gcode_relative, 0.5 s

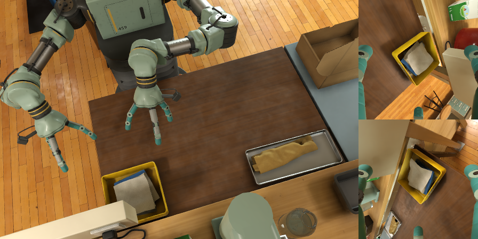R 601 -296 1076, 58 17 -80, -82 12 -56, 142, tips 0 -82 147, 71 41 146, -71 41 147. L 601 -29 1077, 57 -16 -80, 82 13 56, 142, tips 0 82 146, 71 -41 147, -71 -41 146. Base. Camera 1003 17 1953, -42 5 -91, 27 96 -7

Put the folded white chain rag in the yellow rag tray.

M2
